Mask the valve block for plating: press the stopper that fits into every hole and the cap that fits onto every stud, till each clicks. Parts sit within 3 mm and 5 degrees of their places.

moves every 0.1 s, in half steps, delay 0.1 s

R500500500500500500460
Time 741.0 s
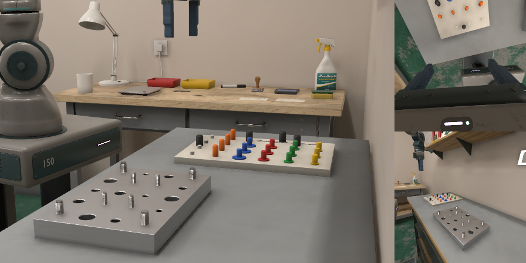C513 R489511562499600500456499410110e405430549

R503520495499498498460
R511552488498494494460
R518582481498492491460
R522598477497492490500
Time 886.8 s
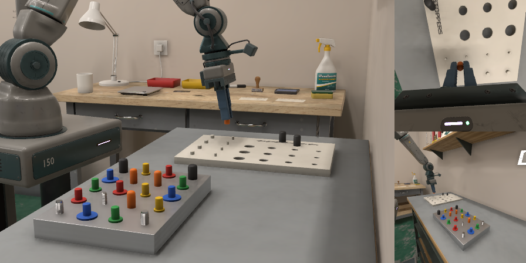C513 R515560556517598495470500405012e443444573

R453500394e485484450
R453500394e487486449
R452500393e488486448
R452500392
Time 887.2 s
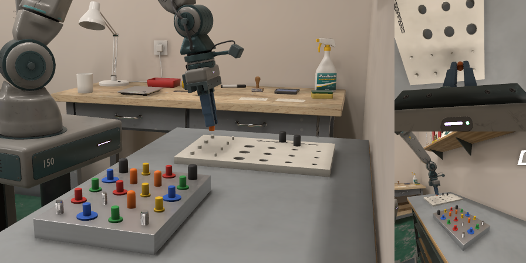C513 R507560537517598495470500405012e439440562

R452500392
R450500394
R452500392
R451500395
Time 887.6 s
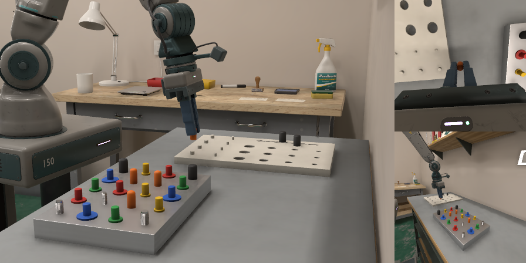C513 R495560513517598495470500405012e437437550

R451500395
R452500392
R452500392e510508456
R450502394e513512456
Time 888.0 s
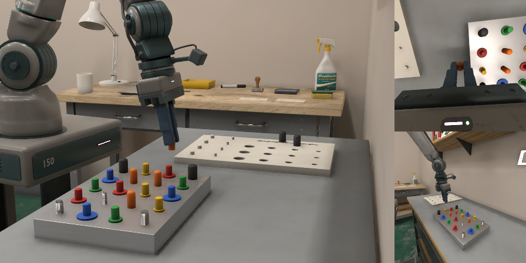C513 R485560491517598495470501405012e436437540

R451500395498500501500
R450500394
R452500392
R452500392
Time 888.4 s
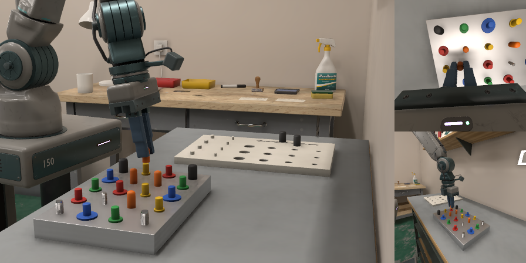C513 R475560469517599495470500405012e438440530

R451500395
R456502404
R462506418
R475506443
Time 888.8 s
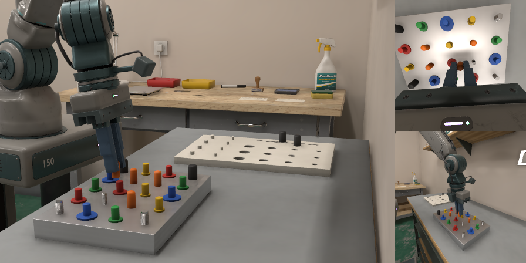C513 R466560449517598495470501405012e440444517

R487502474
R498500494
hold
hold
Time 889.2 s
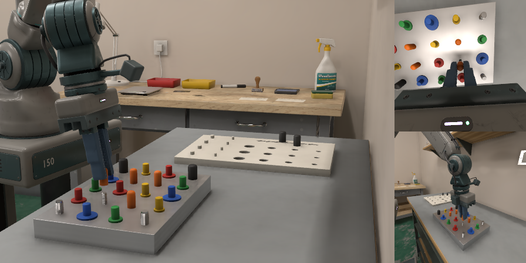C513 R464561444517598495470500405012e440447512

R500508500
R500518503
R498530501e515512490
R500534500
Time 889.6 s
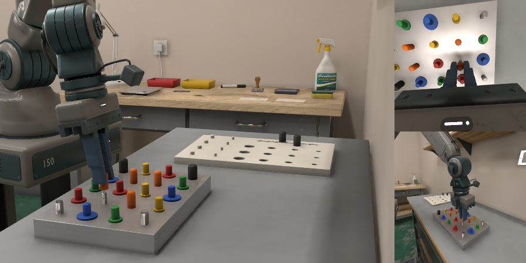C513 R464563444517598495470500405012e440447511

R500532500
R500528500
R500522500
R501518502
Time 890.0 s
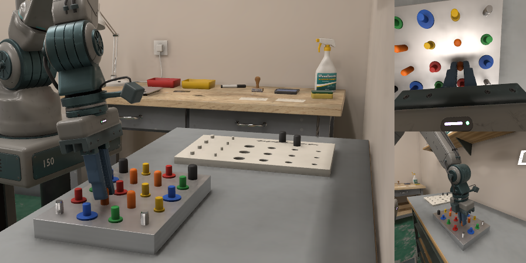C513 R464569444517598495470500405012e443450509

R503518500
hold
R500508500
R500500500
R500498500
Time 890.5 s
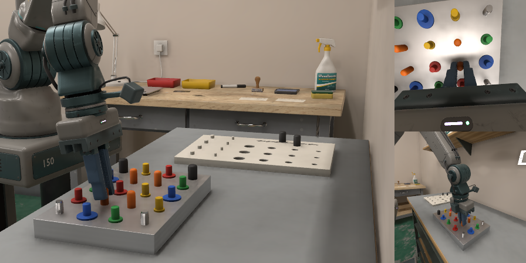C513 R464569444517598495470500405012e443450508

hold
hold
R500498500500500500519
hold
hold
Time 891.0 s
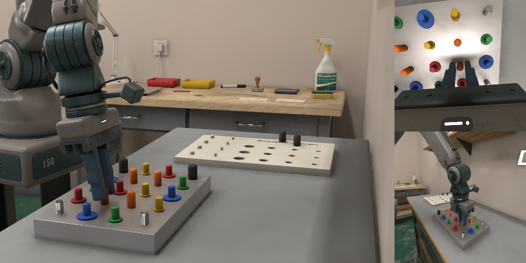C513 R464569444517598495470500405031e443450508

hold
R501486502
R503464503
R519458523
R548476556
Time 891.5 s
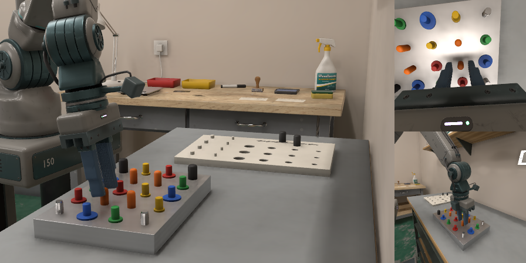C513 R464566444517598495470500405031e442448510

R572494583
R581500591
R579500591
R579500591e522496559
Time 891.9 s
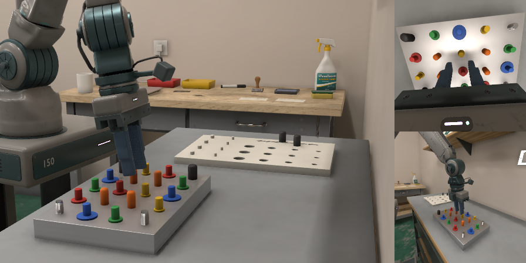C513 R476563458517598495470500405031e443445521

R580500592
R581500591
R580500590
R579500591
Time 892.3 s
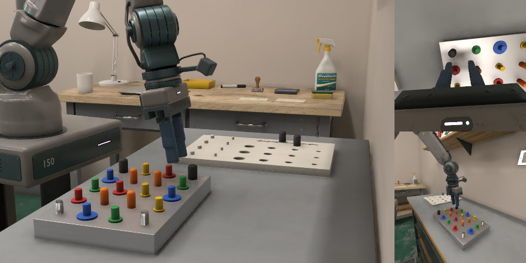C513 R492562477516598495470500405031e447444533

R580500592
R580500592
R579500591e528516557
R579500591e530518556
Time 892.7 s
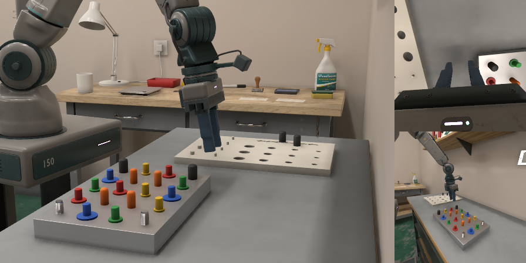C513 R507562493516599494470500405031e452446543

R580500592e528520554
R579500591e529524551
R579500591e529528551
R580500592e529530551
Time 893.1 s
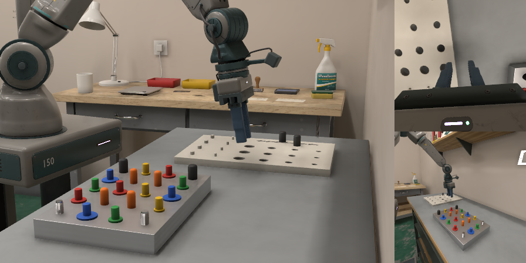C513 R525563514516599494470499405031e458450555

R580500592e530534550
R579500591e529538549
R579500591e529542546
R579500591e531544544
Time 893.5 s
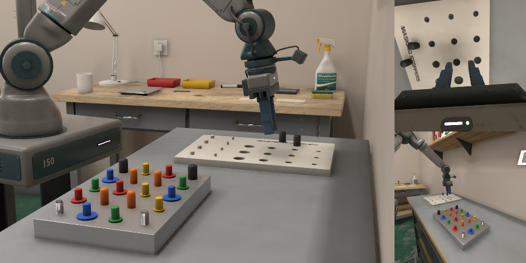C513 R541563532516599494470499405031e464457565

R572502583502498499500e531544539
R558510569
R539512545
hold
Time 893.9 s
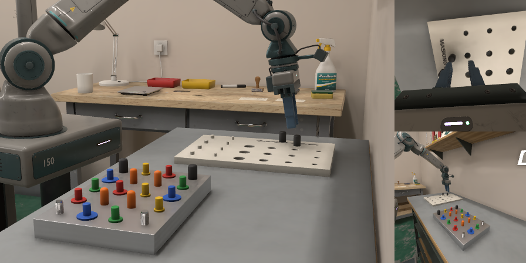C513 R555563548516599495470500405031e471466573

R504500505
hold
hold
R502518499
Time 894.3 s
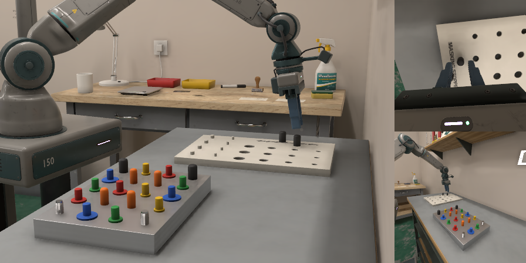C513 R558564552516599495470500405031e472468574

R502534499
R500544500
R500538500
R499524498
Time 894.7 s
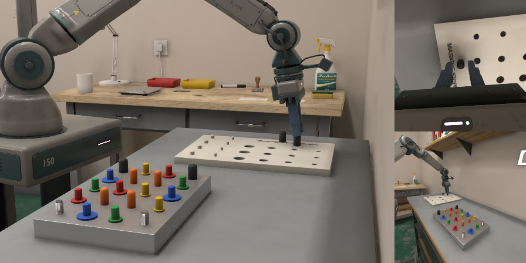C513 R559569552516599495470500405031e474470574

hold
hold
hold
R500500500500500500469
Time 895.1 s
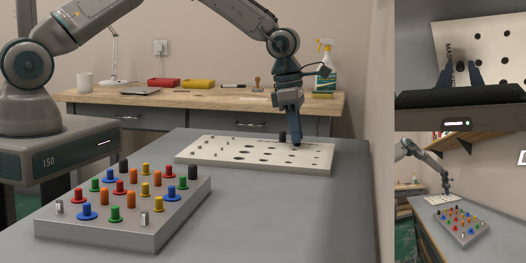C513 R558573552517598495470500405031e475472574

hold
hold
hold
R499484498
R499458498
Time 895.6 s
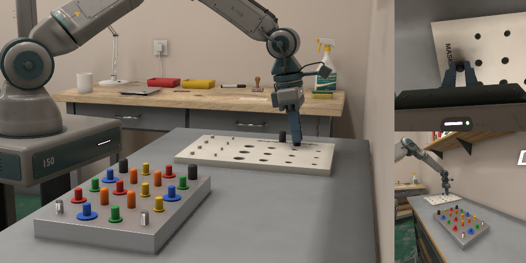C513 R559573552517598495470500405016e475472574

R488440482
R470440450
R453456420
R445478403e476460460
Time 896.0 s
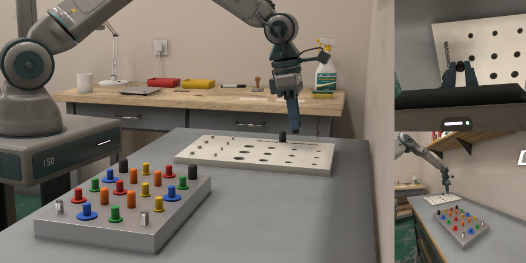C513 R556563548517598495470500404016e471465572

R441494401
R442500400
R441500398
R440500397
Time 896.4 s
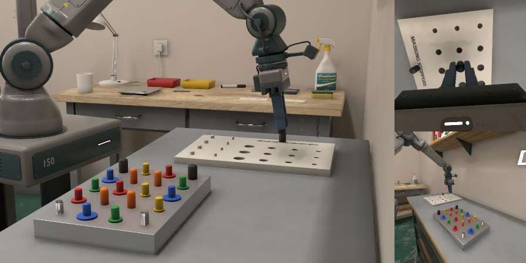C513 R546560530517598495471500404016e466457562

R439500400
R439498400e485484453
R439500400
R441500398
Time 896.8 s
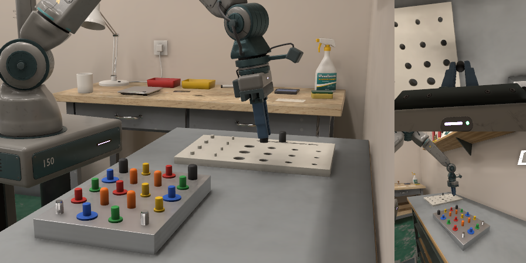C513 R532560507517598495471501404016e462453551

R440500397
R440500397498502501500
R439500400
R441500401
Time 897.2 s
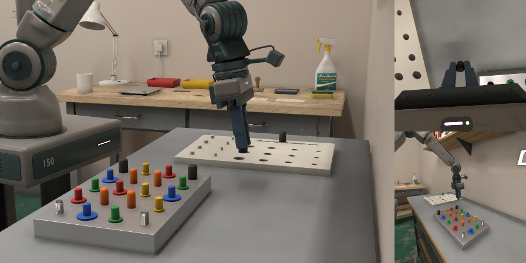C513 R519560486517598495470500405016e459451540

R439500400e490504446
R440500400e492508445
R439500400e492510442
R441500398e489510439
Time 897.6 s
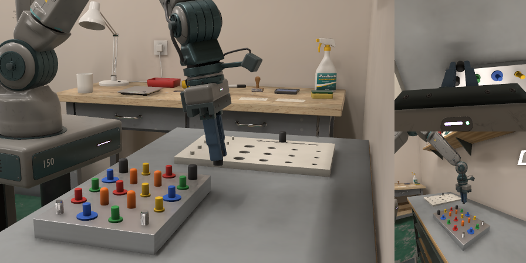C513 R509560469516599495470500405016e457452528

R440500400e491514438
R439500400e489518439
R439500400e488520438
R439500400e487524436
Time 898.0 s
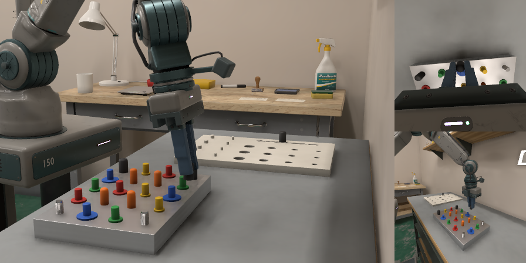C513 R495560446516599495470500405016e455454516

R444502409e487524439
R453506422e490526446
R470506447
R485506476
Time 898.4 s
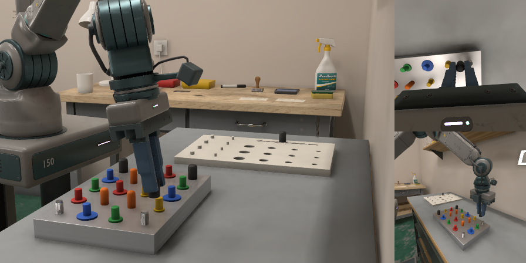C513 R484561427517599495470500405016e452459503

hold
hold
hold
R500506500
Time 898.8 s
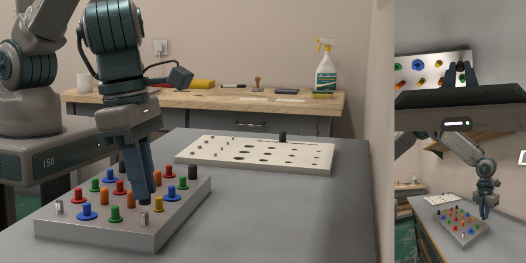C513 R482562424517598495470500405016e452461501

R500516500
R500528500
R500534500
R500532500
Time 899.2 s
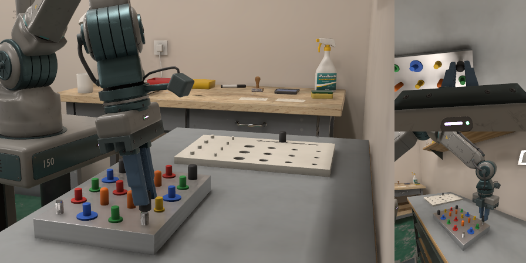C513 R482565424516599495470500405016e452462500

R500528500
R500522500
R500518500
R501518502
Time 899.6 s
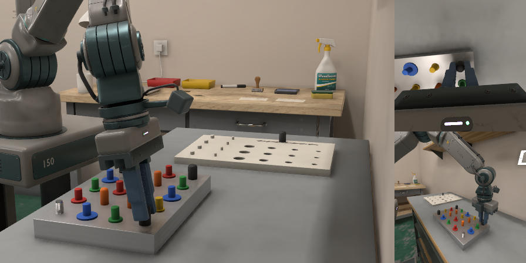C513 R482569424517598495470500405016e453464498

R501516502
R501508502
R500500500
R498496501
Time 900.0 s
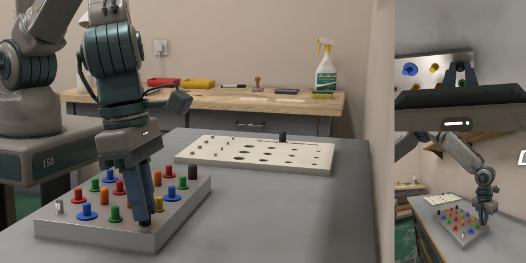C513 R482569424517598495470500405016e453464498

hold
hold
R498496501500500500515
hold
hold
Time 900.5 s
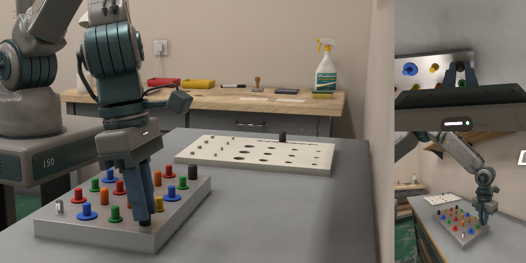C513 R482569424517598495470500405022e453464498

R500500500
R502496499
R501476502
R505458509
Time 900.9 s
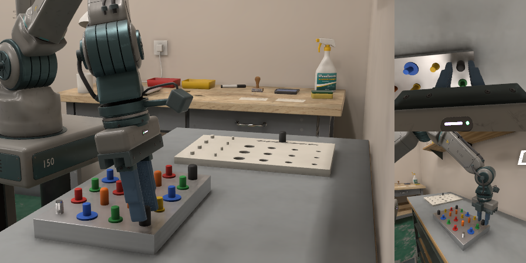C513 R482569424517598495470500405031e453463498

R522464546
R542484584
R554496605e518470573
R554498608
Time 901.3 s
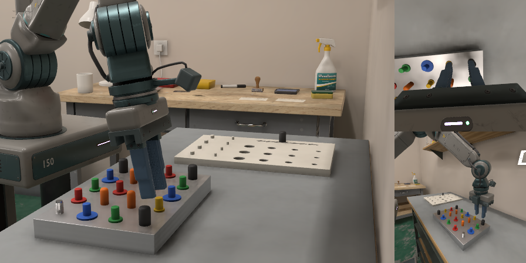C513 R484563430517598495470500405031e452458506

R553500607
R553500607
R556500607
R556500607
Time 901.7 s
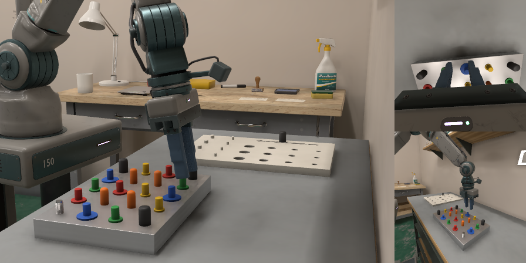C513 R497562454517598495470500405031e455452520

R554500608
R551500608e509492565
R553500607e512496565
R553500607
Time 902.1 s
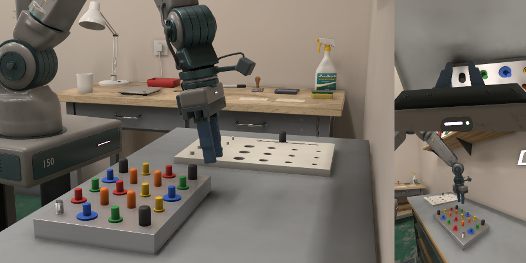C513 R507562473517598494470500405031e456449533

R554500608
R553500607
R554500605
R554500605
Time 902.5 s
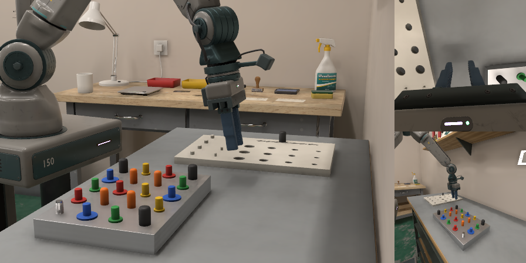C513 R519562498517598494470500405031e457449546

R554500608e511512561
R554500608e512516562
R554500608e511520561
R553500607e511520558
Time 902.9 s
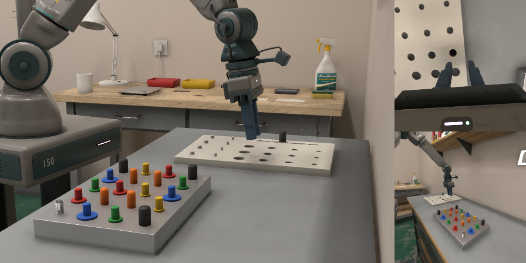C513 R528562517516598494470499405031e460452558

R553500607e512524557
R553498607e513526554
R553500607e513530554
R550500603e515532550
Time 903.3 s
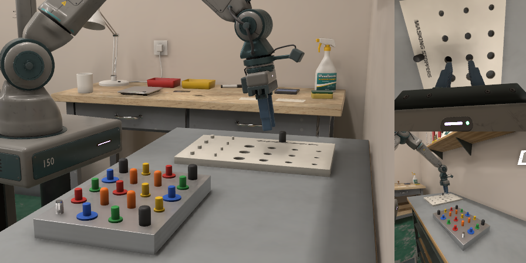C513 R541562542516598494470499405031e462457570

R545508590e515534544
R534512570502498499500e514530533
R519510539
hold
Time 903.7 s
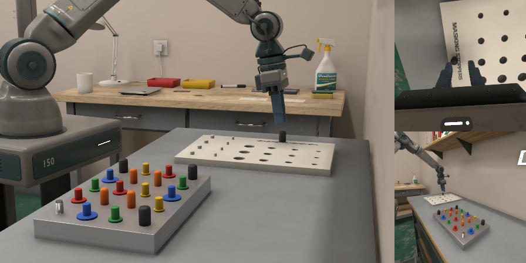C513 R550564560516598494470499405031e465463580

R501500502
R500500500
R500502500
R502516499
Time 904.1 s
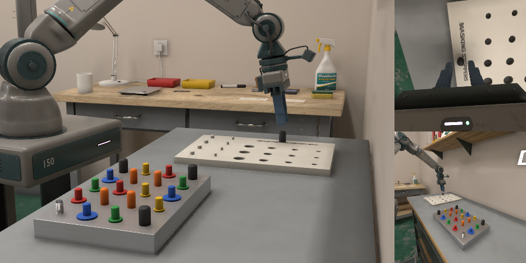C513 R551564562517598495470500405031e466464580

R502534499
R502542499
R499538498
R499522498
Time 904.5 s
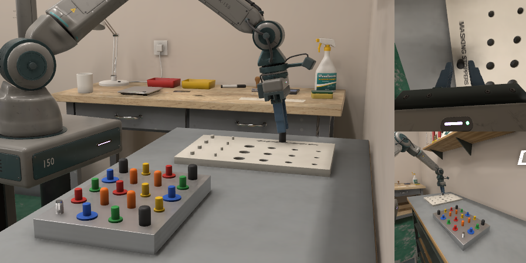C513 R551570562517598495470500405031e468467580

hold
hold
hold
R500500500500500500469
hold
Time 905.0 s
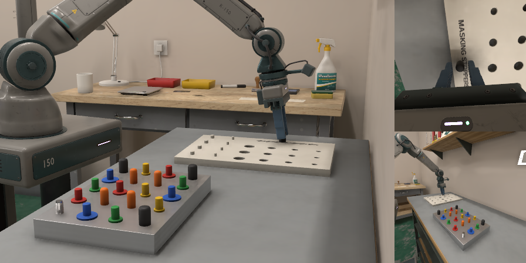C513 R551573562517598495470500404031e469468580

hold
hold
R500486500
R500460500
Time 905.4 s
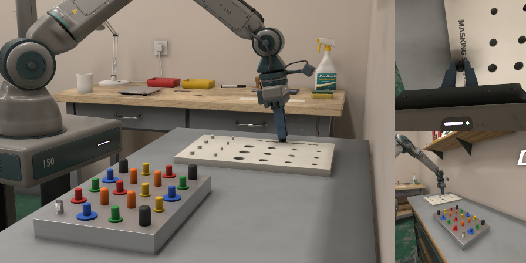C513 R551573562517598495470500404016e469468580

R486440483
R464436455
R441454427e459446469
R431476412
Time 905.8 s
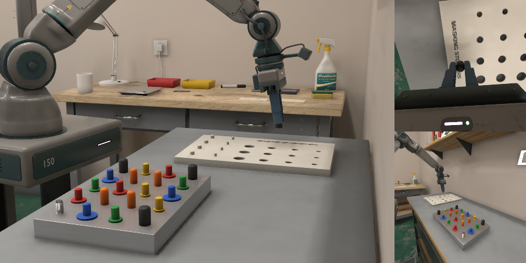C513 R547561556517598495471500404016e464461578

R429494409
R426500405
R423500405
R425500407
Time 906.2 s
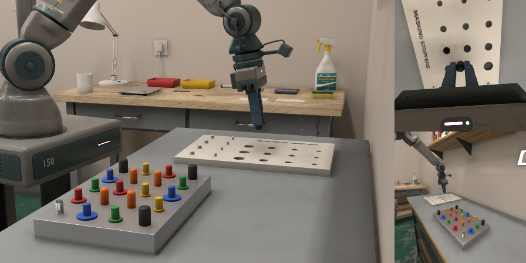C513 R532560537517598495471500404016e457451568

R426500405
R426500405e476478455
R426500405
R426500408498502501500
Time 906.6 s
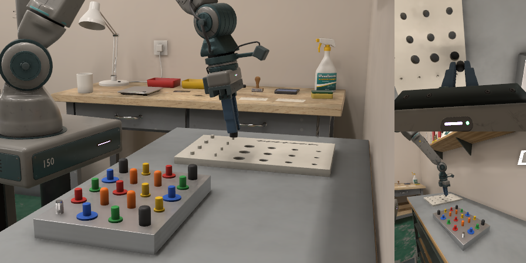C513 R516560518517598495471500404016e451445557

R426500405
R426500405
R426500405
R425500407
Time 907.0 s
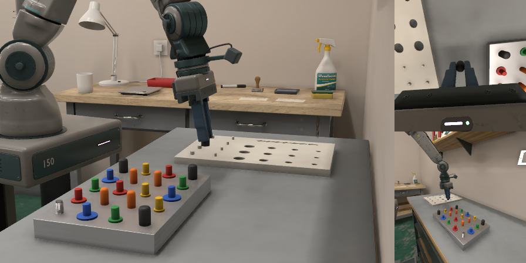C513 R503560502517598495470500405016e446442547

R425500407
R425500407e489500455
R426500405
R425500407
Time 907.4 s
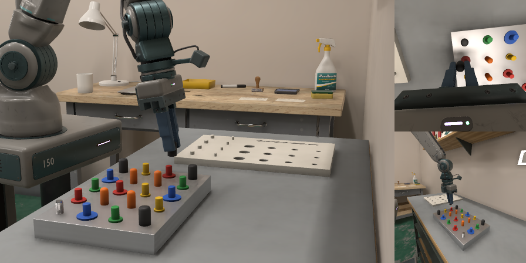C513 R486560480517598495470500405016e442440537

R426500405
R425500407
R425500407
R425500407
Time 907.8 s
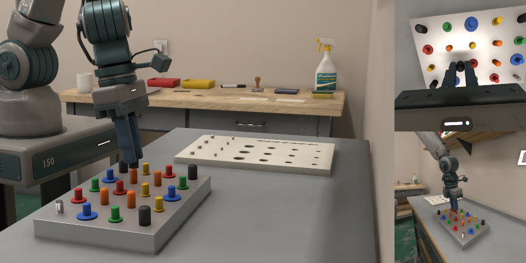C513 R470560461517598495470500405016e439441526

R425500407e500520443
R426500408
R434502415
R441506427498500501500
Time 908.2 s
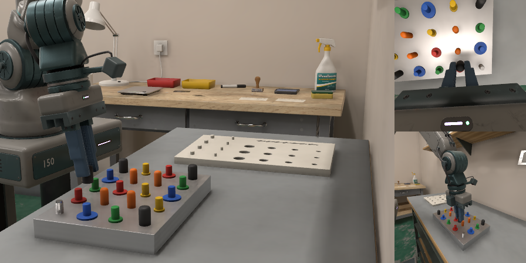C513 R457560445517598495470501405016e438445514

R460506450
R482504478
hold
R500500500
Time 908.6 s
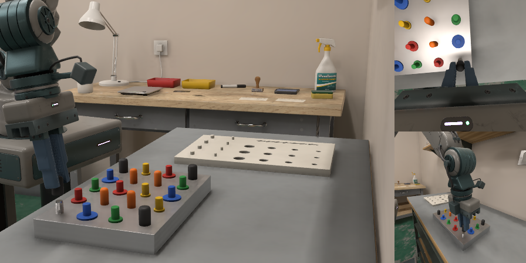C513 R448561434517598495470500405016e437448506

hold
R500504500
R501512502
R501522502
